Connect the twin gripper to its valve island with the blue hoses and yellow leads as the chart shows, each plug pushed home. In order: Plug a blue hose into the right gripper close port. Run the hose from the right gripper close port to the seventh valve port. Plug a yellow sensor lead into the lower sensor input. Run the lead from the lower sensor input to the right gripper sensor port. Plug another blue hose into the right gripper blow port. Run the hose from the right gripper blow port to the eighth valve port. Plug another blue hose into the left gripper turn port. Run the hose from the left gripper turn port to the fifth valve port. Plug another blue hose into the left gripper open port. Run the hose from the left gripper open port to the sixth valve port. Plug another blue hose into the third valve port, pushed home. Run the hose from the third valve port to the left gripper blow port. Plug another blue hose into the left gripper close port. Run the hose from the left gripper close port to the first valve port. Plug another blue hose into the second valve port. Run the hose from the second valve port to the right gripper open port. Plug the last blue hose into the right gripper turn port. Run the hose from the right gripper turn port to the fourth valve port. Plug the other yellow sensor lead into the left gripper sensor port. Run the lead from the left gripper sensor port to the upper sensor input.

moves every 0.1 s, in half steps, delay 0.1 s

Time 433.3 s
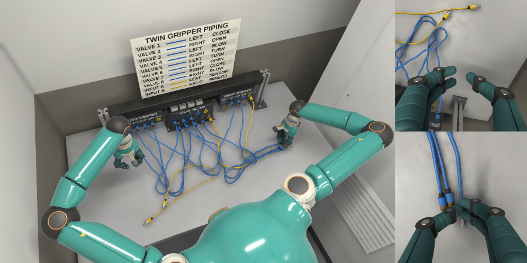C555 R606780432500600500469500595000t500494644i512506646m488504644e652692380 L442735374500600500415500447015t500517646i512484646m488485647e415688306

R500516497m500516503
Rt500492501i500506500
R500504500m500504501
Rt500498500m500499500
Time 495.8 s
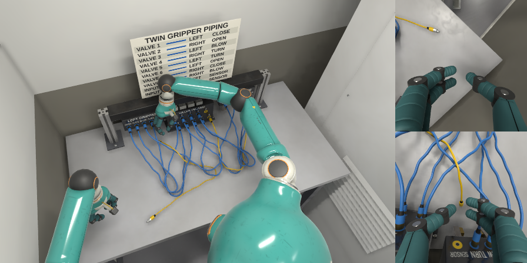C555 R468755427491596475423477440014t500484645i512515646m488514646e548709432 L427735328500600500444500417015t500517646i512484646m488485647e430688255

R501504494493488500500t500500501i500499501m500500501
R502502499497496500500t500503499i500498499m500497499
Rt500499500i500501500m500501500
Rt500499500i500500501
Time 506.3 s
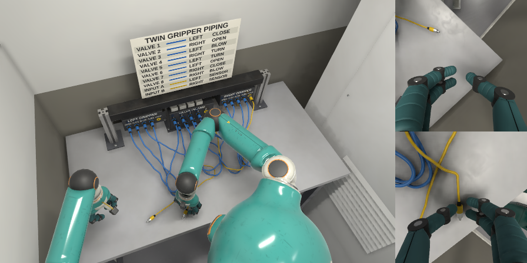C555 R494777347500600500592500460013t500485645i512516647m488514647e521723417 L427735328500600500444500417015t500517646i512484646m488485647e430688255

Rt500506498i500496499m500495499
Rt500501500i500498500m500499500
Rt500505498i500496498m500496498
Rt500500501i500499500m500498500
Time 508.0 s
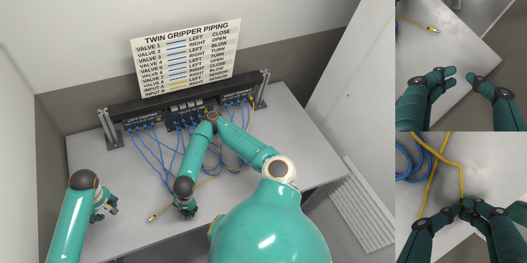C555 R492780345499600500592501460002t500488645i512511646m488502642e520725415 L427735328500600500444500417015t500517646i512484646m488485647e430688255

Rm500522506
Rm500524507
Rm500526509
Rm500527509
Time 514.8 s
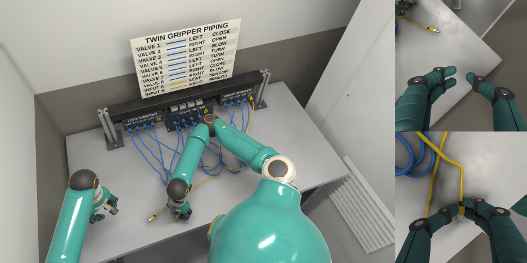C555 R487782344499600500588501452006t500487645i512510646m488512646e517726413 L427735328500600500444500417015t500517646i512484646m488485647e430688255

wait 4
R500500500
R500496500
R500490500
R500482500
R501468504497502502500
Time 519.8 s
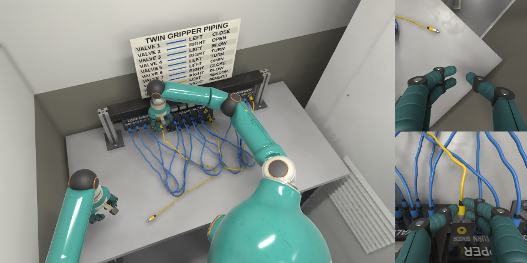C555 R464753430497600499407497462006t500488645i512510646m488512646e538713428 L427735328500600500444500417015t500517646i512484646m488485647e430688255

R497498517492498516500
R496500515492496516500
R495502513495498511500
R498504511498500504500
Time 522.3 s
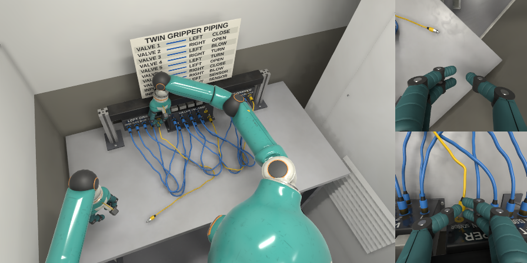C555 R462753436487599493409485461002t500491644i512510646m488511646e541714429 L427735328500600500444500417015t500517646i512484646m488485647e430688255

R500502500t500489502
Rt500492501
Rt500497500
hold
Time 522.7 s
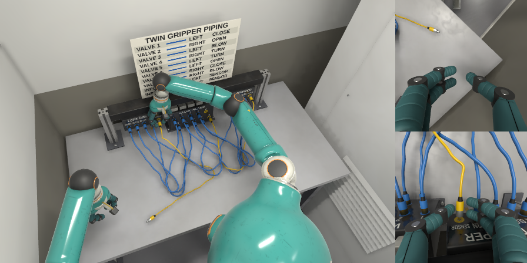C555 R461753436487599493409485461019t500480645i512517646m488516646e541714430 L427735328500600500444500417015t500517646i512484646m488485647e430688255

Rt500501500
hold
Rm500501500
R499500498501500502500m500502501
R501500494510506503500
R503502493518512504500m500503501
R504502492519516506500
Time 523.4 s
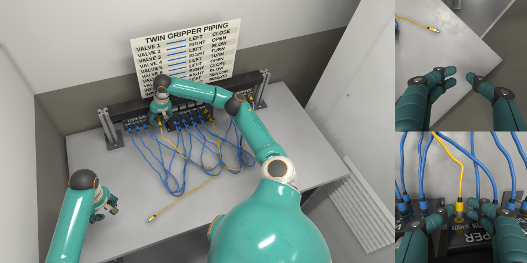C555 R462753436485599498408486463019t500481645i512517646m488517647e542714430 L427735328500600500444500417015t500517646i512484646m488485647e430688255

R503504490519516506500
R501504492521516505500m500502500
R500502493519514506500m500501500
R499504496512508504500
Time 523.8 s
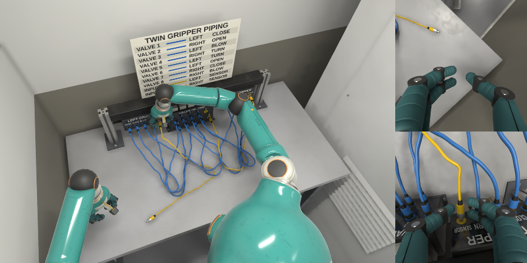C555 R462753434482597515405486473020t500481645i512517646m488518647e545714431 L427735328500600500444500417015t500517646i512484646m488485647e430688255

R500508500
R500510503i500501500
R500512503
hold
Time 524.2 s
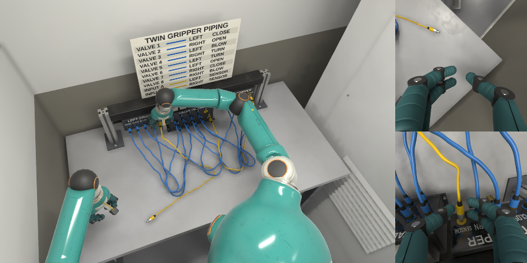C555 R462754434480596519404486474019t500481645i512517646m488517646e546715431 L427735328500600500444500417015t500517646i512484646m488485647e430688255

R498510501i500501501
Rt500504500i500498501m500498501
Rt500505500i500497501m500497501
Rt500505500i500496500m500497500
Rt500499500i500495500m500496500
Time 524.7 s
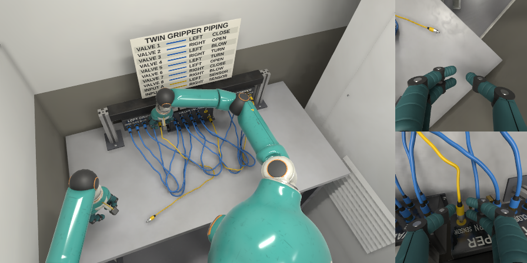C555 R462754434480596519405485474014t500484645i512516646m488514646e546715432 L427735328500600500444500417015t500517646i512484646m488485647e430688255

Ri500495500m500496500
Rt500499500m500501500
Ri500495500
Ri500495500
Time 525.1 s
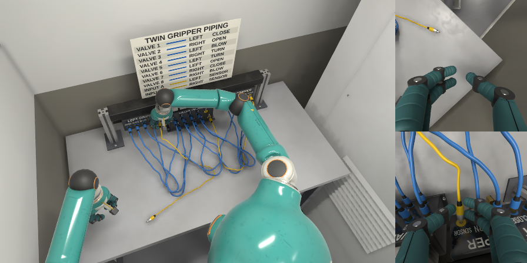C555 R462755434481596519404486474011t500483646i512510647m488512646e546715431 L427735328500600500444500417015t500517646i512484646m488485647e430688255

Ri500495500
Ri500499500
Rt500507498i500496498m500497500
Rt500513495i500492496m500493498
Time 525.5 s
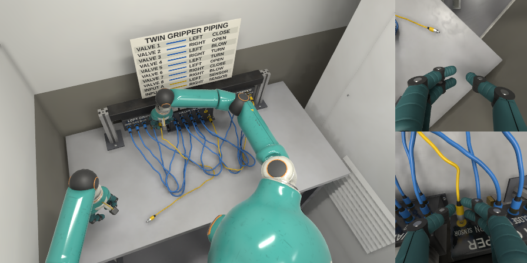C555 R462755434481596519404486474010t500483646i512507647m488512646e546715431 L427735328500600500444500417015t500517646i512484646m488485647e430688255

Rt500516493i500489494m500490496
Rt500516493i500488495m500490496
hold
Rt500511496i500492497m500493498
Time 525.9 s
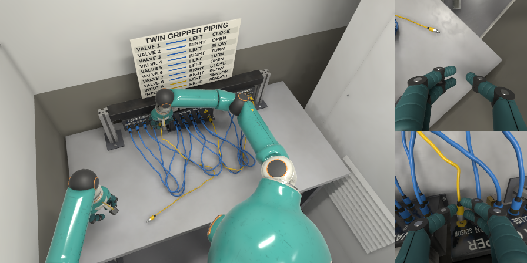C555 R462755434481596519404486474006t500486645i512507646m488511646e546715431 L427735328500600500444500417015t500517646i512484646m488485647e430688255

R502502496t500510496m500494498
R502504489m500493498
R502502486494498495500t500512495i500490496m500492497
R504496488488494486500t500514494i500489495m500491496
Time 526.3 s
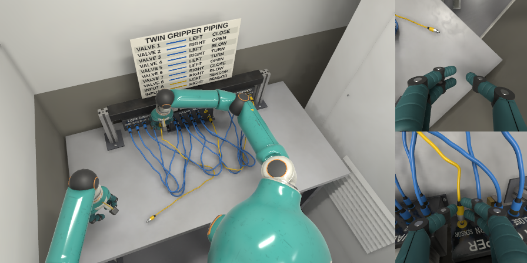C555 R462755434481596519404486474006t500485645i512507647m488511646e546715432 L427735328500600500444500417015t500517646i512484646m488485647e430688255

R503492490486492483500t500515493i500488494m500490496
R503492493483490483500t500512495i500490496m500492497
R503492493483490483500t500510496i500492496m500494497
R503492493484492482500
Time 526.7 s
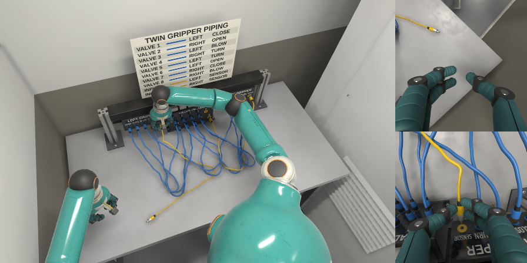C555 R463754431492600506405495469006t500486645i512507647m488511646e540714429 L427735328500600500444500417015t500517646i512484646m488485647e430688255

R504492495488494486500
hold
hold
R497500507497496507500
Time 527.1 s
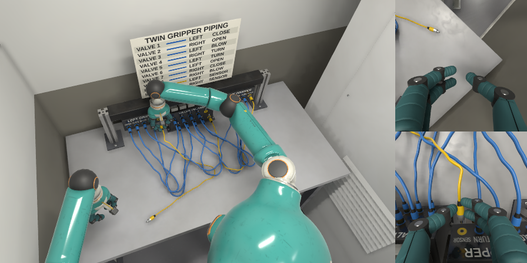C555 R464753430500600499406500466006t500486645i512507647m488511646e537713428 L427735328500600500444500417015t500517646i512484646m488485647e430688255

R495498513496494515500
R496496518496494518500
R497496517494494516500
R496500512495496511500
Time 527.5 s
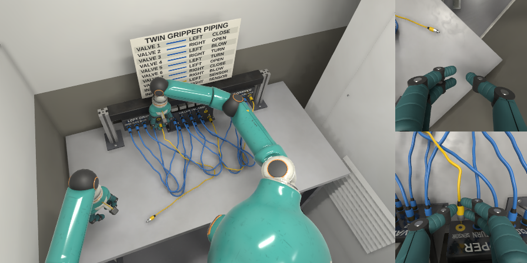C555 R463752432491600497408491463006t500486645i512507647m488511646e541714429 L427735328500600500444500417015t500517646i512484646m488485647e430688255

R497504510
R497506510
R497506510
R496504508
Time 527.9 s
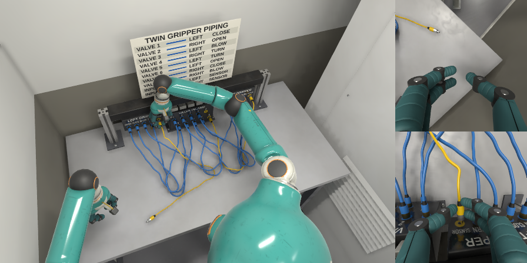C555 R462753434487599494409486462006t500486645i512507647m488511646e542715430 L427735328500600500444500417015t500517646i512484646m488485647e430688255

R497502510t500512495i500490496m500492497
Rt500513494i500489495m500491497
Rt500506498i500494498
Rt500506498i500494498m500496499
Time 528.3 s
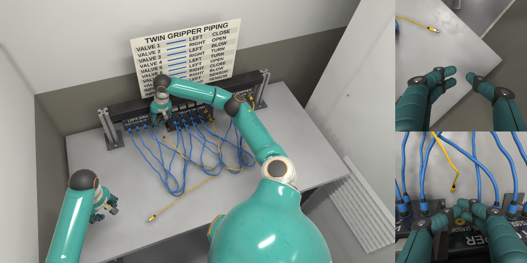C555 R462754436487599494409486462000t500494642i512501644m488505643e542715430 L427735328500600500444500417015t500517646i512484646m488485647e430688255

Rt500497504i500503503m500502504
Rt500498503i500503502m500502503
Rt500500502m500500502
Rt500501500i500499500m500499500
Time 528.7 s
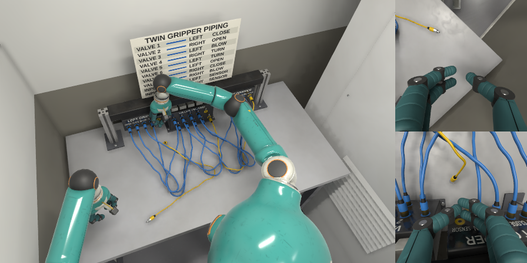C555 R462753436487599494409486462000t500492645i512503646m488506646e542715430 L427735328500600500444500417015t500517646i512484646m488485647e430688255

Rt500506497i500494498m500495498
R502500499t500509495i500492496m500493496
R516496481493496500500t500505497i500497497m500497498
R529492462485490503500t500497500i500505499m500505500
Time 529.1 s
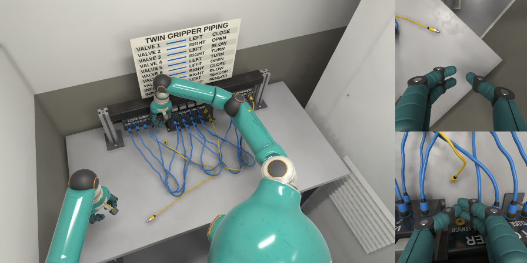C555 R462753435487599494409486461000t500495644i512502646m488503645e543716430 L427735328500600500444500417015t500517646i512484646m488485647e430688255

R528498463482488503500t500491502i500511501m500510502
R521510471482490503500t500491502i500511502m500510502
R514516475481490504500m500507501
R512514479482490503500
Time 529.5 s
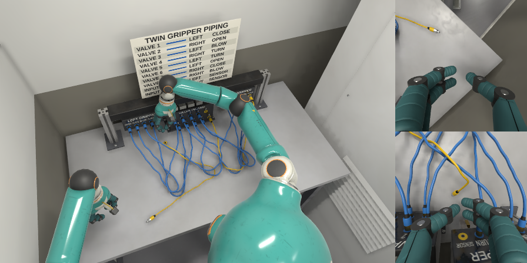C555 R468754427485597480413478457008t500487645i512512646m488512647e549719432 L427735328500600500444500417015t500517646i512484646m488485647e430688255

R508508487488492501500
Rt500499500
hold
hold
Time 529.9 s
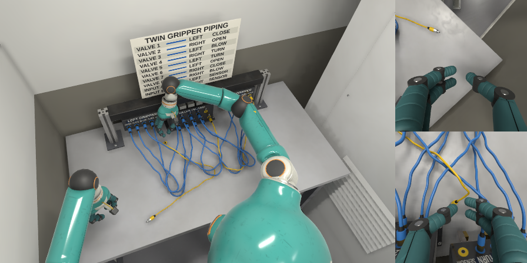C555 R469755425486595473415474455011t500485645i512514647m488514646e550720432 L427735328500600500444500417015t500517646i512484646m488485647e430688255

R503504500490526503500t500498500i500502500m500501500
R503506500479554505500
R506508501475562506500m500501500
R506508498475560506500
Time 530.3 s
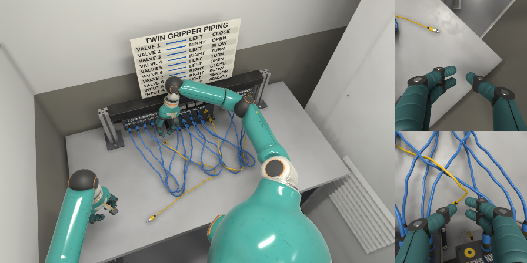C555 R469756425476592468407469480014t500484645i512515647m488515647e557723434 L427735328500600500444500417015t500517646i512484646m488485647e430688255

R505512497477556506500
R503512498481550504500e551504506
R503512498483542504500
R503510498485534503500
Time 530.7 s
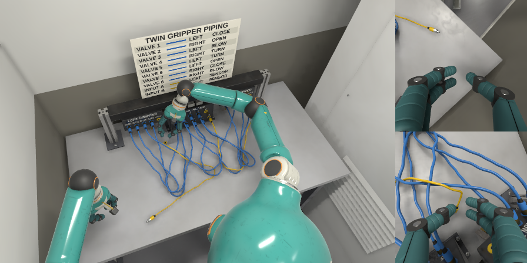C555 R470758424461586467408466519015t500483645i512516647m488515647e565725435 L427735328500600500444500417015t500517646i512484646m488485647e430688255

R505514497490524503500
R502514496494516502500
R494520492
R486526490
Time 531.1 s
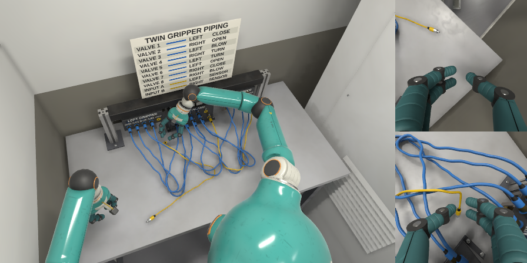C555 R470761424453582468414466539015t500483645i512516647m488515647e572726435 L427735328500600500444500417015t500517646i512484646m488485647e430688255

R483530490500500500500
R486528490
R489522491
R490518493
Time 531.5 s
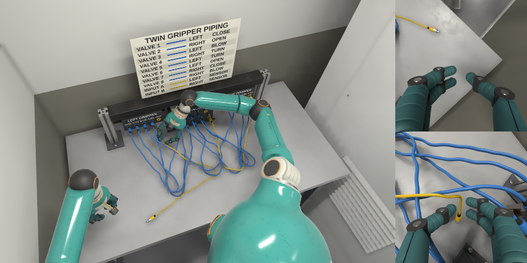C555 R467766422453582468415466540015t500483645i512516647m488515647e569729435 L427735328500600500444500417015t500517646i512484646m488485647e430688255

R492512496
R496508498t500504500i500495500m500496500
Rt500505500i500494500m500495500
R499502498t500505500i500494500m500495500
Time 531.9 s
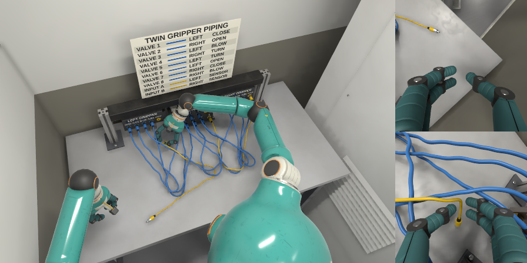C555 R466769421452582469415466540014t500484645i512515647m488515647e568731434 L427735328500600500444500417015t500517646i512484646m488485647e430688255

Rt500505500i500494500m500495500
Rt500505500i500494500m500495500
Rt500505500i500494499m500495500
Rt500506500i500493499m500494500
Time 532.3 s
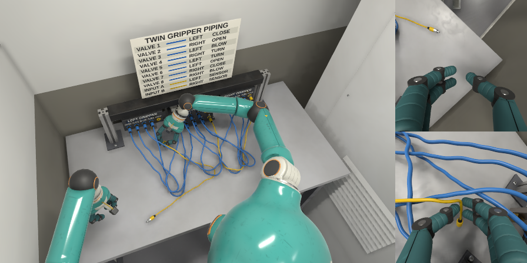C555 R465769420453582469415466540002t500490646i512508647m488509647e568731434 L427735328500600500444500417015t500517646i512484646m488485647e430688255

Rt500507499i500493499m500493499
Rt500502499m500492499
Rt500508497i500493497m500493497
Rt500513495i500490496m500491496
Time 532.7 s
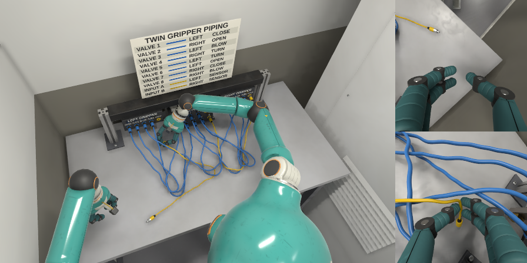C555 R465769420452582469415466540000t500490648i512506649m488507649e568731434 L427735328500600500444500417015t500517646i512484646m488485647e430688255

Rt500516493i500489494m500489494
hold
Rm500489495
hold
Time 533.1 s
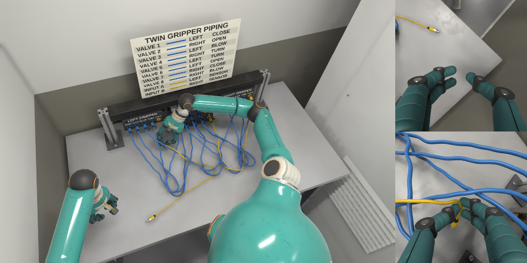C555 R465769420452582469415466540000t500491647i512505648m488506648e568731434 L427735328500600500444500417015t500517646i512484646m488485647e430688255

R501498502
R502490503502500499500
R505480504502500496500
R509466506504496492500
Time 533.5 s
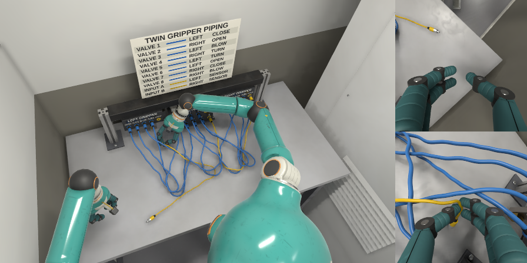C555 R466768421453582469415466540000t500492647i512505648m488506648e568730434 L427735328500600500444500417015t500517646i512484646m488485647e430688255

R511456509505494489500
R512450506508486484500
R511448502512478482500
R507448495515468480500
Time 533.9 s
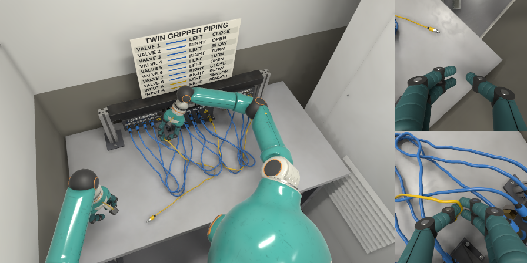C555 R468760422461587470410472533000t500492647i512505647m488506648e564725435 L427735328500600500444500417015t500517646i512484646m488485647e430688255

R506452488518458480500
R509460479523450481500
R511466470526444481500
R514472458527438486500e460456489
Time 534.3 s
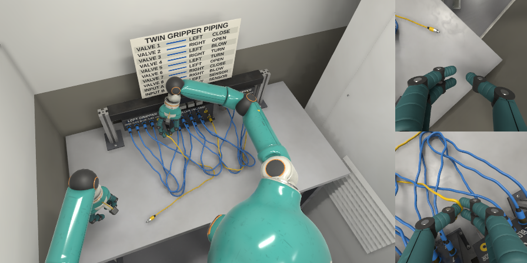C555 R471750420483595475402483502000t500492647i512505647m488506648e552718433 L427735328500600500444500417015t500517646i512484646m488485647e430688255

R520478452529434492500e480442492
R527486444529432496500e491450494
R529492438527430500500e498470497
R534504434522428504500e503490500
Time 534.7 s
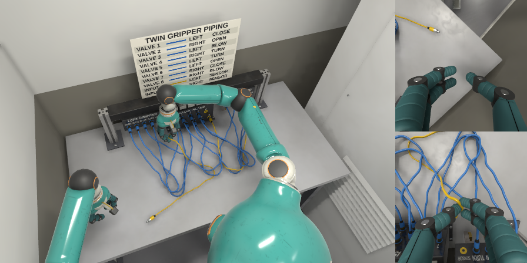C555 R475745410498600492412494453000t500492646i512505647m488506648e547708431 L427735328499600500444500417015t500517646i512484646m488485647e430688255

R533506432515426507500e507500503
R536512430510424507500e510504503
R538518429505426507500
R538526429501426504500
